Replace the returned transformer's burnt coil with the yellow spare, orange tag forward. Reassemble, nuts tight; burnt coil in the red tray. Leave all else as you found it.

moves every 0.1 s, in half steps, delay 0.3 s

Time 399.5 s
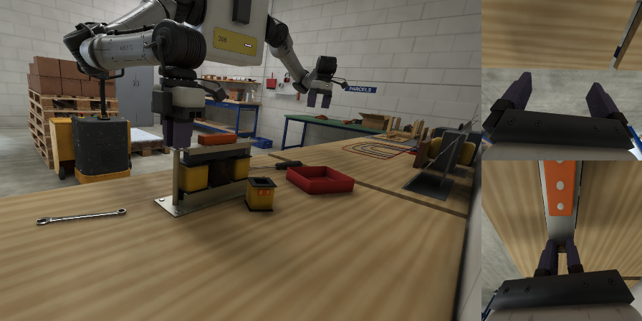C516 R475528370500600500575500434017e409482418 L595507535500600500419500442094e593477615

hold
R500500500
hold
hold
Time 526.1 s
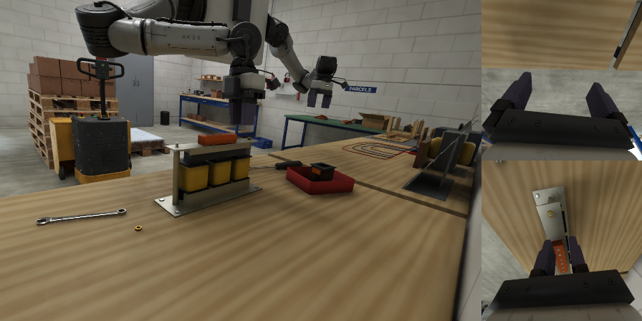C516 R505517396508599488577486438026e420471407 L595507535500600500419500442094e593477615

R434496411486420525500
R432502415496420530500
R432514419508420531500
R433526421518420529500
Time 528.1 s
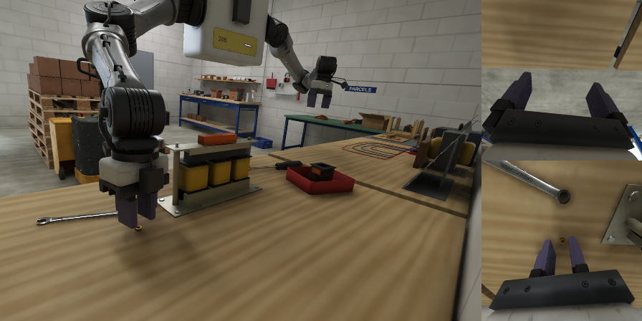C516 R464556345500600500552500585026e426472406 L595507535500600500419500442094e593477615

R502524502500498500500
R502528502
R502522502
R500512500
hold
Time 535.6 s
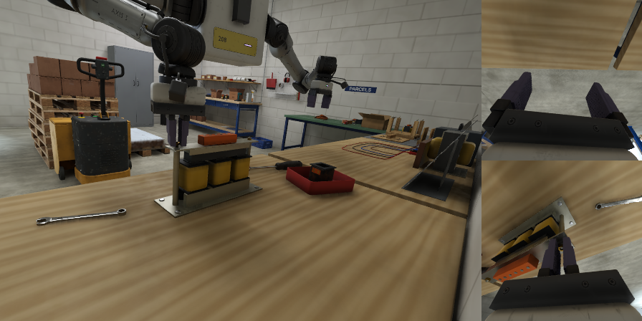C516 R474527370500600500405500469009e406451404 L594507535500600500419500442094e593477615

R500502500500622500500
R500502500500622500500e502504500
R500502500500622500500
R500502500500622500500
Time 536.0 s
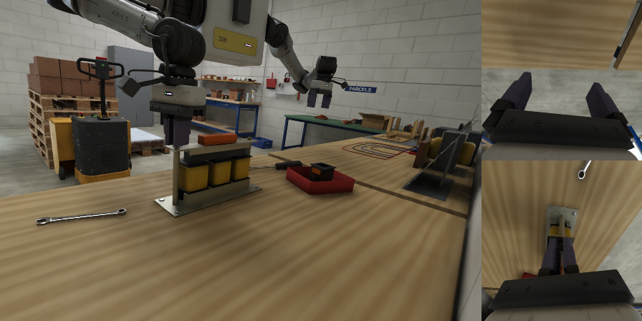C516 R475527370500600500415500553009e406452405 L595507535500600500419500442094e593477615

R500502500500622500500
R500502500500622500500e498502502
R500502500500622500500
R500502502500622500500
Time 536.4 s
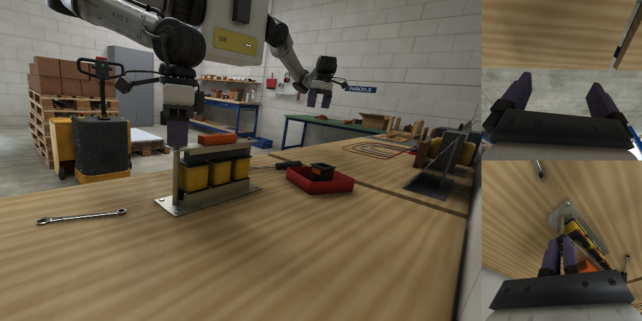C516 R475527370500600500486500599009e406453405 L595507535500600500419500442094e593477615

R500502502500620500500
R500502502500620500500
R500502502500622500500e498504502
R500502502500622500500
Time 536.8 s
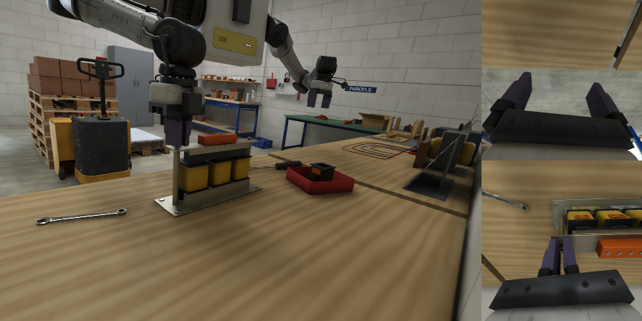C516 R475527370500600500567500574009e406455405 L595507535500600500419500442094e593477615

R500502502500620498500
R500502502500622498500
R500502502500622500500e500506502
R502502502500620500500
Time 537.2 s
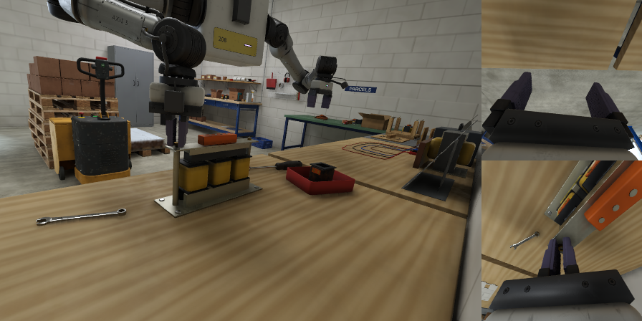C516 R474527370500600500600500496009e406456406 L595507534500600500419500442094e593477615

R502502502500620500500
R502502502500614500500
R502498502500574500500
R502494500
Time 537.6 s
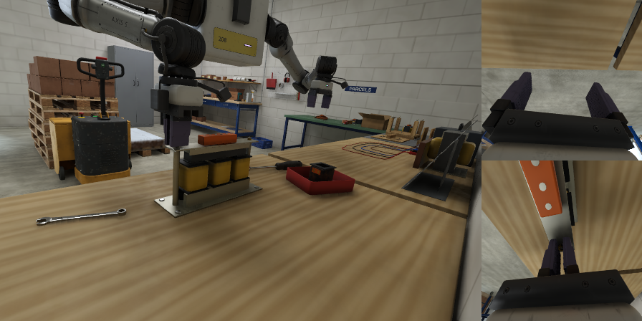C516 R474527370500600500562500421009e405458407 L595507534500600500419500442094e593477615

R502492500
hold
hold
R502492500500500500510
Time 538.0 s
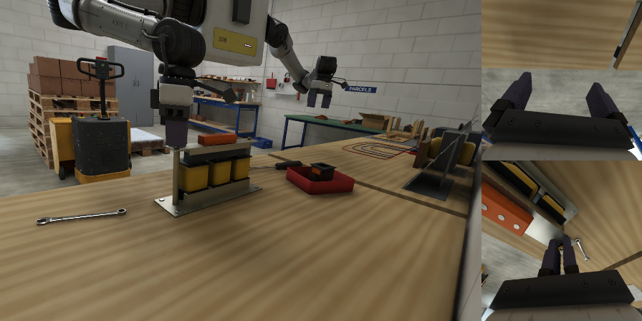C516 R474527370500600500512500401009e405459407 L595507535500600500419500442094e593477615

R502492500500500500508
hold
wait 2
R500498500
R500500500502474500500
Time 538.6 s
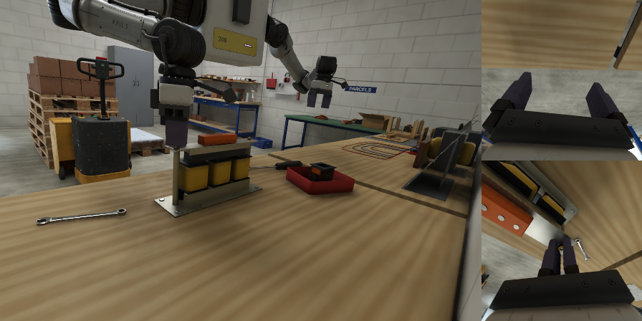C516 R474527370499600500511500401009e405459407 L595507535500600500419500442094e593477615

R500502500502428500500e500488496
R500502500500392498500
R498500500500380498500
R500500500500378500500
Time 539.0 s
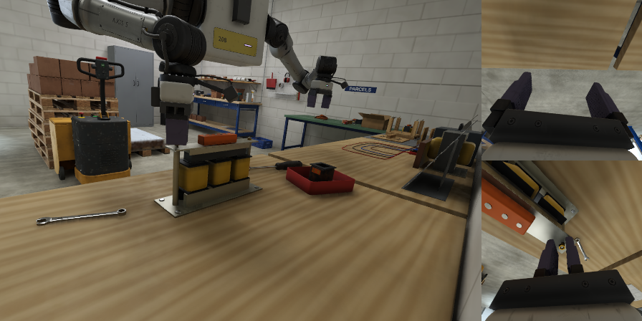C516 R474526370500600500518500402017e405459407 L595507535500600500419500442094e593477615

R500502500500378500500
R500502500500378500500e502490496
R500502500500380500500
R500500498500378500500
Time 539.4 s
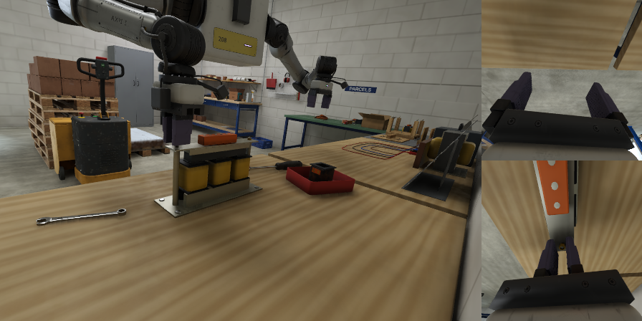C516 R474526370500600500584500445017e405457406 L595507535500600500419500442094e593477615

R500502500500378500500
R500500500500378500500e502490496
R500500500500380500500
R500500498500380500500
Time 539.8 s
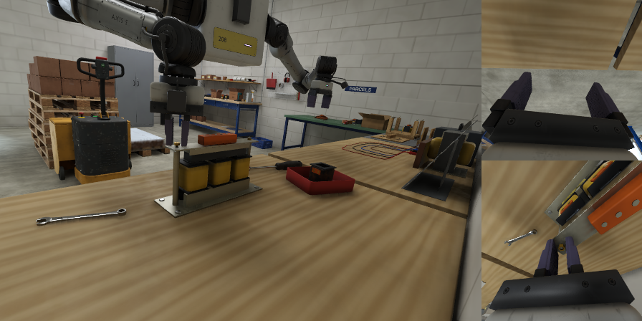C516 R474527370500600500596500529017e406456406 L595507535500600500419500442094e593477615

R500502500500378500500
R500502500500378500500e502490496
R500500500500378500500
R500500500500378500500
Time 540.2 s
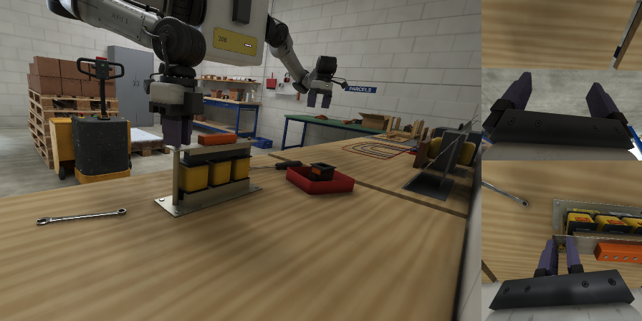C516 R474527370500600500539500592017e406454405 L595507535500600500419500442094e593477615

R500502502500380500500
R500502500500380500500
R500500500500380500500e502490496
R500500500500378500500
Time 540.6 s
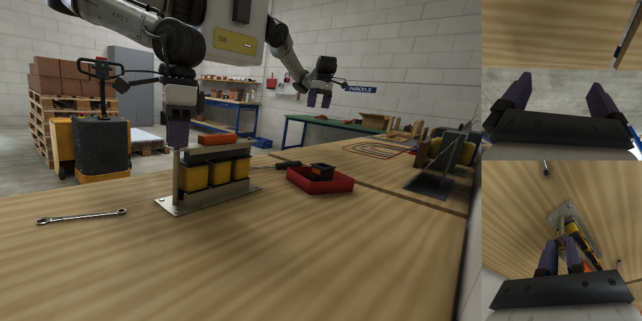C516 R474527370500600500454500589017e406453405 L595507535500600500419500442094e593477615

R500502500500378500500
R500502500500378500500
R500502500500378500500
R500500500500406500483e504492496
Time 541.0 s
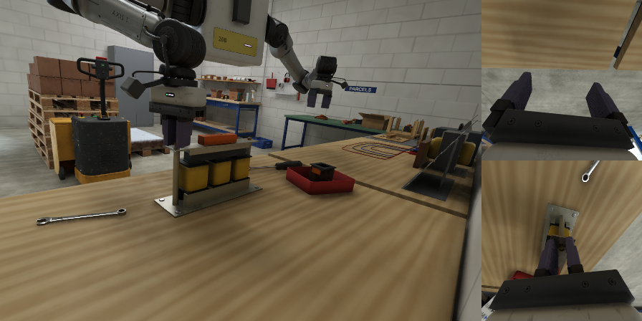C516 R475527370500600500403500523017e407451404 L595507535500600500419500442094e593477615

R500500500502452500500
R500500500500486500500
hold
hold
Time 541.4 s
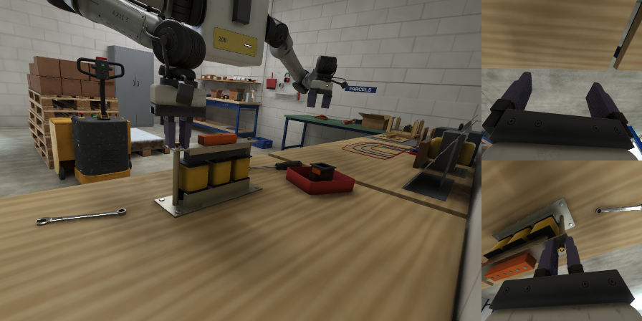C516 R474528370500600500416500445017e407451404 L595507535500600500419500442094e593477615

hold
hold
hold
R502500500500526500500
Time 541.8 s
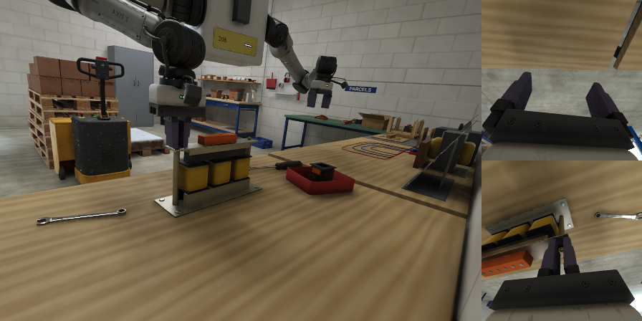C516 R474528370500600500420500440009e407450404 L595507535500600500419500442094e593477615

R502500500500572500500
R500500500500608500500
R500500500500620500500
R500500500500620500500e498502502
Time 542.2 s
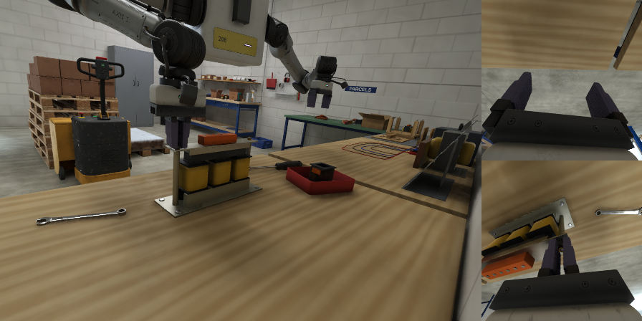C516 R474528370500600500413500451009e407450404 L594507535500600500419500442094e593477615

R500500500500620500500
R500500500500620500500
R500500500500622500500
R500500500500622500500e498502502
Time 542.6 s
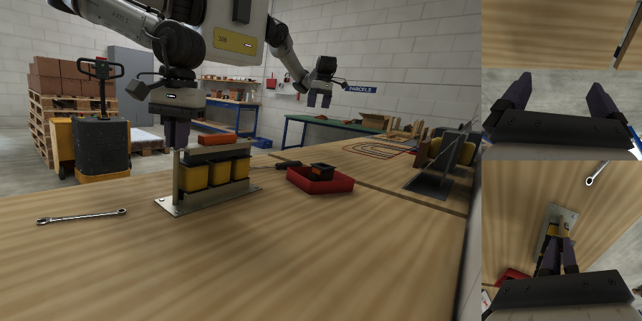C516 R474528370500600500406500533009e407452404 L595507535500600500419500442094e593477615

R500500500500620500500
R500500500500620500500
R500500500500620500500
R500500500500622500500
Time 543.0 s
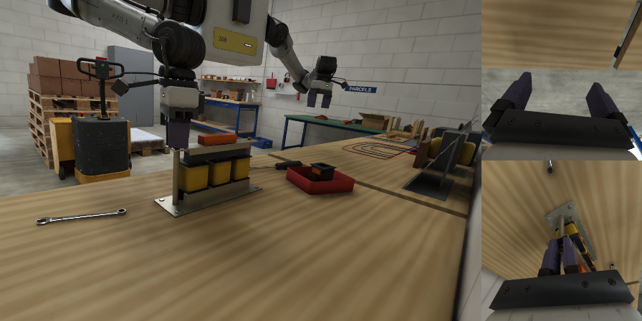C516 R475528370500600500465500594009e406453405 L595507535500600500419500442094e593477615

R500500500500622500500e500502500
R500500502500622500500
R500500502500620500500
R500500502500622500500
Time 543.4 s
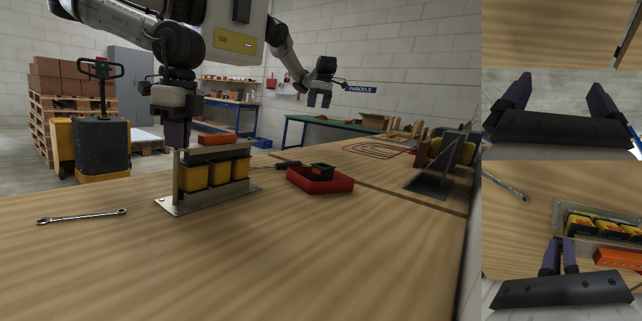C516 R475528370500600500549500587009e406455405 L595507535500600500419500442094e593477615

R500500502500622500500
R500500502502620500500e500506502
R500500502502620500500
R500500502500622500500
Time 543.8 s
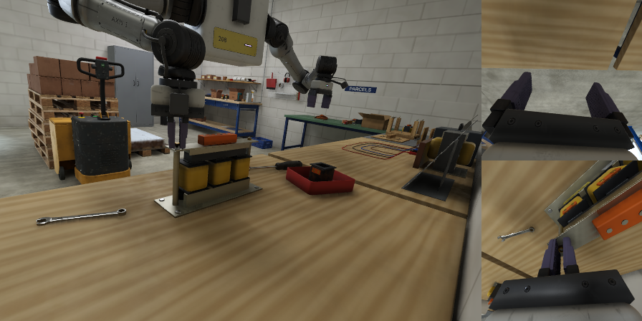C516 R474528370500600500598500518009e406456406 L595507535500600500419500442094e593477615

R500500502500622500500e500506502
R502500502500622500500
R502500502500620500500
R502500502500594500500
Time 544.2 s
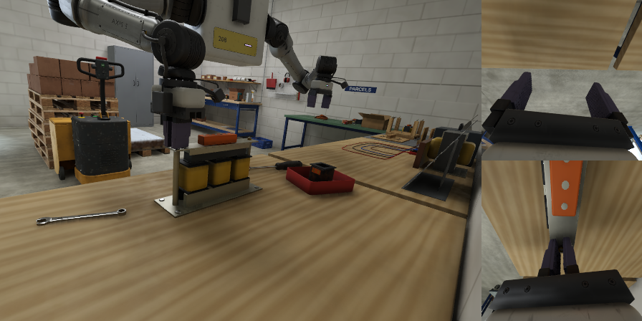C516 R474528370500600500577500437009e405458407 L595507535500600500419500442094e593477615

R502500500500548500500
hold
hold
hold
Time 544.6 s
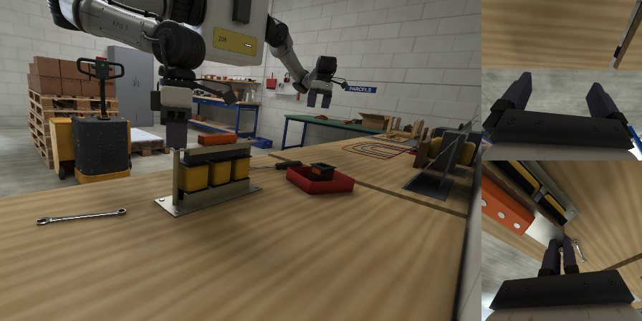C516 R474528370500600500514500401009e405460407 L595507535500600500419500442094e593477615

R502500500500500500510
R502500500500500500508
hold
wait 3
R498500500500474500500
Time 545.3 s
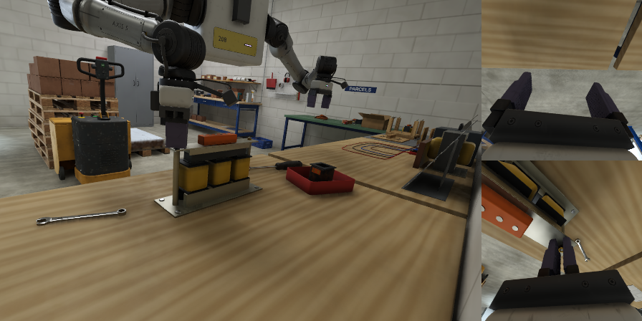C516 R474528370500600500512500401009e405460407 L594507535500600500419500442094e593477615

R498500500500428500500e500490496
R500500500500392500500
R500500500500380500500
R500500502502378500500
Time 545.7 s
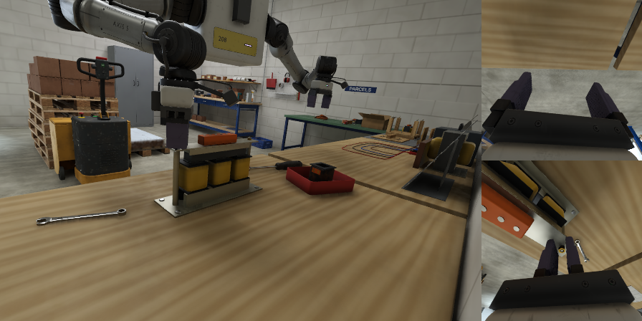C516 R475528370500600500518500402017e405460407 L595507535500600500419500442094e593477615

R500500500502380500500e500488496
R500500498500380500500
R500500498500378500500
R500500502500378500500
